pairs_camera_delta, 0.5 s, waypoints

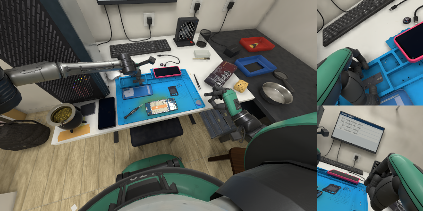R 216 -47 475, -53 -27 80, -4 -94 -34, 0, tips 21 44 81, 18 47 124, 6 44 74, -10 40 66, -22 39 59. L -107 -158 628, 13 47 87, 23 84 -49, 23, tips 16 -20 108, 17 -72 107, 6 -43 70, -10 -42 61, -22 -40 55. Camera 476, 4 -51 -86

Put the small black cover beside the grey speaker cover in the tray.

R: position x=+0 y=+0 z=+0 thumb thumb_x=+0 thumb_y=+1 thumb_z=+0 index index_x=+0 index_y=+0 index_z=+0 middle middle_x=+0 middle_y=+0 middle_z=+0 ring ring_x=+0 ring_y=+0 ring_z=+0 little little_x=+0 little_y=+0 little_z=+1 | L: position x=+18 y=-9 z=-30 rotation rx=-0.1 ry=+3.5 rz=+7.5 grip=+10 thumb thumb_x=-1 thumb_y=+6 thumb_z=+2 index index_x=-1 index_y=-8 index_z=+3 middle middle_x=+0 middle_y=+0 middle_z=+4 ring ring_x=+0 ring_y=+0 ring_z=+4 little little_x=+0 little_y=+0 little_z=+3
